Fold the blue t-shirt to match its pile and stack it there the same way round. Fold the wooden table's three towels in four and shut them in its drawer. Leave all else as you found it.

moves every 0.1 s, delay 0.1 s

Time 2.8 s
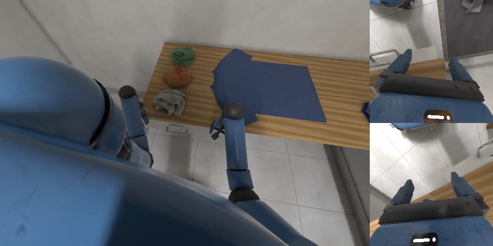C560 R544683330500600500415500553094e548647254 L431697366500600500415500553094e453654290 E532560

hold
E491497
E467491
E435482
E402473
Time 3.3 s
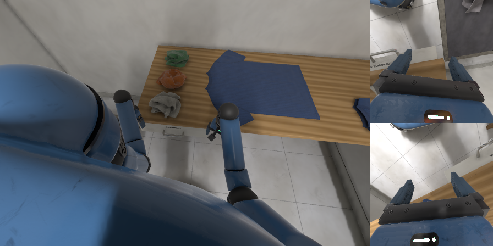C559 R536683333500600500412500547094e546648257 L421697360500600500412500547094e449655287 E528559

E379466
E369463
E375465
E395470
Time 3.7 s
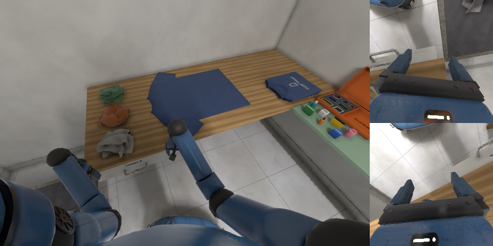C551 R482685338500600500400500497094e528650276 L369700305500600500400500498094e429657254 E498551

E428480
hold
hold
hold
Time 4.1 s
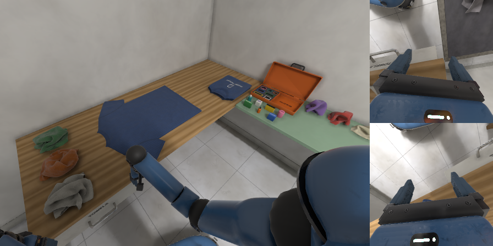C546 R451687327500600500406500467094e512652283 L352701262500600500406500467094e425659232 E480546

hold
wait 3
E493498
E471494
E440488
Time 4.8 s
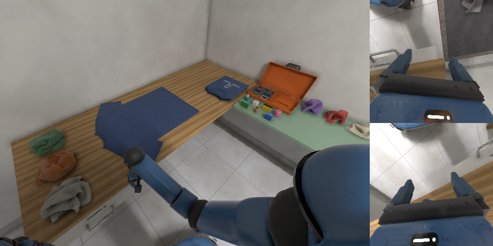C546 R448687326500600500406500465094e511652283 L352702258500600500406500465094e425659230 E479546

E407482
E380477
E364474
E361474
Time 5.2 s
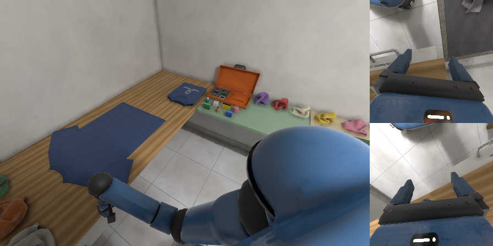C542 R420689305500600500423500436094e493654284 L351703209500600500423500436094e429660206 E460542

E372476
E395481
E429487
hold
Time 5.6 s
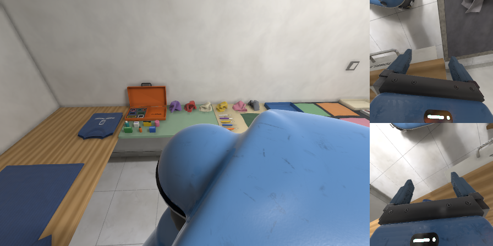C536 R392691251500600500469500405094e465656273 L385705133500600500469500405094e453663172 E427536

hold
hold
hold
hold
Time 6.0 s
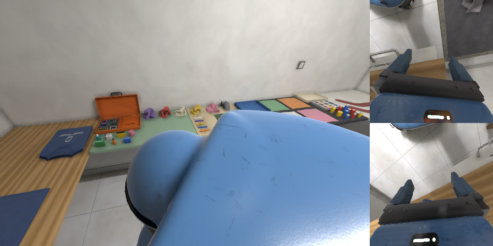C534 R390691236500600500482500402094e459656268 L399706119500600500482500402094e460663167 E420534

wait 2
R501499505500497502500 L500498503500503500500
R502499511499494503496 L501497506500506501496
R503499517499492505500 L501496509500509502500
R504498521499489506492 L501495512500511502492
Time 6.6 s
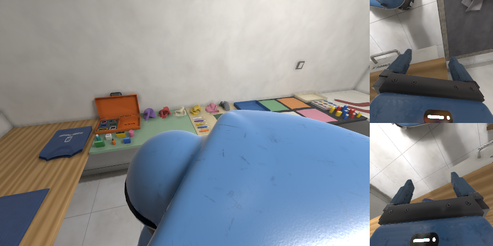C534 R390691239498600499487499401094e461657270 L399705120499600500478500403094e461663168 E420534

R505498524500487507500 L501494514500513502500
R505498526500486508489 L501493515500514502496
R506498527500486507500 L501493515499514502500
R506498527501486506497 L501493515499514502496
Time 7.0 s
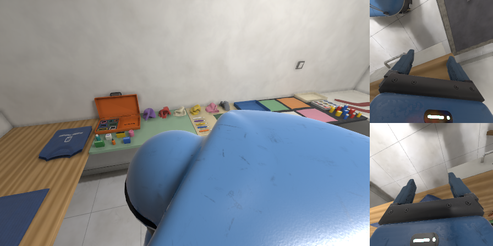C534 R392690249487599497506498400083e470661276 L399703126496600500460499409083e464664171 E420534

R506498527502486505500 L501494515500514502500
R506498527503486503497 L501494515500514503500
R506498528503486502500 L501493515499515503500
R507498528503486501497 L501493515499515502494
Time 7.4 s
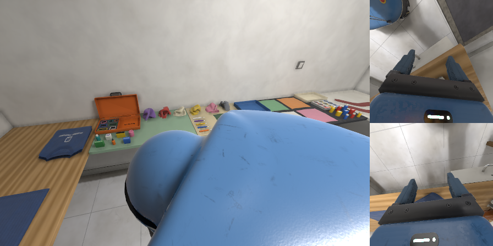C534 R395689261481598496527501404077e477663280 L400700132493600500441496419079e468665174 E420534

R507498528503486501500 L501493515499514502500
R507498528504485501497 L502494516499515502497
R508498528504485501500 L501494516499515503500
R508498528504486501497 L501493516499515503497
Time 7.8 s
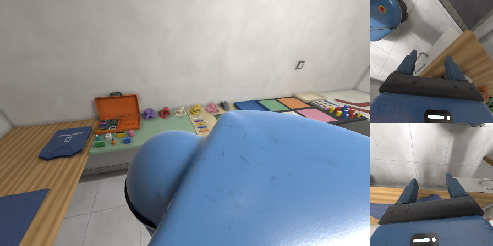C534 R398689273480598496548506412071e482664283 L400697139489599500424492435070e472665177 E420534

R507498529505486501500 L501493516498515502500
R506498529505485501497 L501493515498515502497
R507498529505485501500 L501493516498515503500
R508498529505486501497 L501493516498515503497
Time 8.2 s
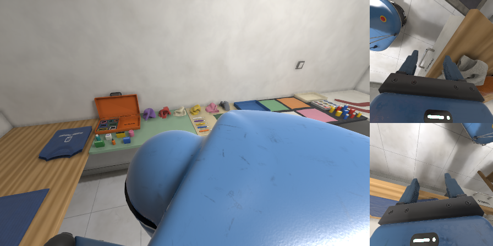C534 R401688286479598497566512426065e486665285 L401694146486599501412487455064e476665179 E420534

R507498529506486501500 L502493516498515502500
R507498530506485501497 L501493515498515502497
R507498530506485501500 L501493515497515503500
R507498530506485500497 L501493516497515503497
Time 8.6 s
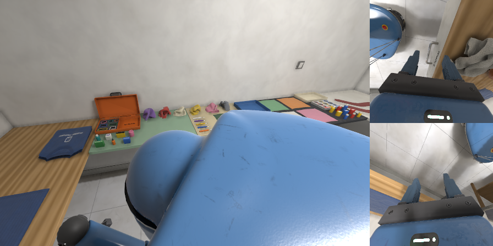C534 R404687299478598500581518444059e488665286 L401691153482598501404483477058e479665180 E420534

R508498530507485500500 L501493517497515503500
R508498529507486500497 L501493516497515503500
R507498528506486500500 L501493515498514502500
R506498526505487500500 L501494514498513502496
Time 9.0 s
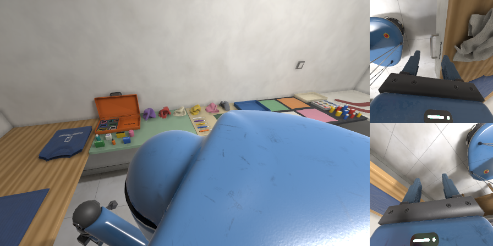C534 R408686312477597504591523465053e489665286 L402688160478597501403478501055e484665181 E420534

R505498521505490500500 L501496511498510502500
R504499515504493500500 L500497508498507502500
R502499508502496500500 L500498504499504501500
hold
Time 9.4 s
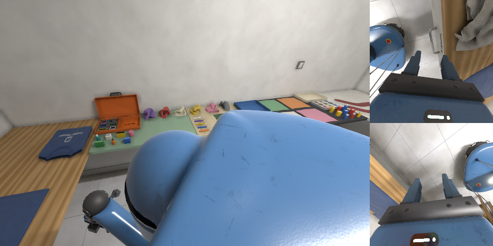C534 R410685321476597507595525482053e489665287 L402686165475597501405475516051e487664181 E420534

hold
hold
B501498501
B503494503
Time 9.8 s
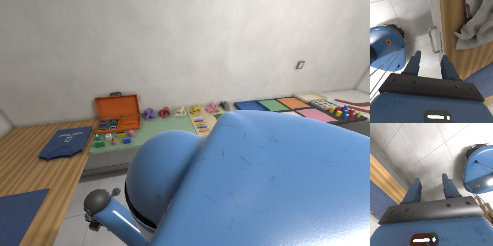C534 R410685322476597507595525483053e489665287 L402686166475597501405475518051e487664181 E420534

B507487506
B511480509
B515473512
L499499503 B518466516
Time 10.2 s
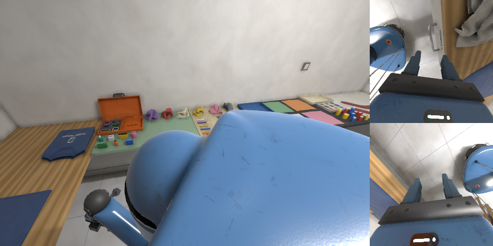C534 R410685323476597508595525483053e489665287 L402686166475597502405475518051e486664181 E420534

B521461519
B524456521
B527452522
B529448524
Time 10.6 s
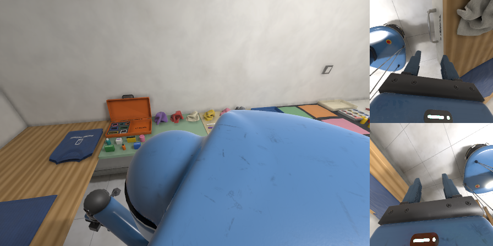C534 R410685322476597507595525483053e490665285 L402685166475597502405475518051e487664179 E420534

B531445526
B532442528
B534441529
B534440529
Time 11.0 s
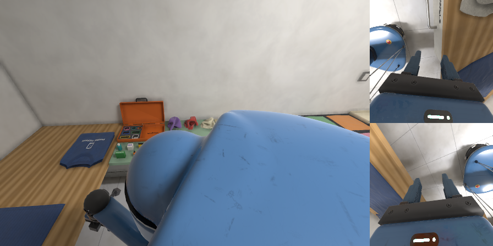C534 R410685322476597507595525483053e491665284 L402685166475597502405475518051e487664178 E420534

B534439528
B534439529
B533441528
B532443527
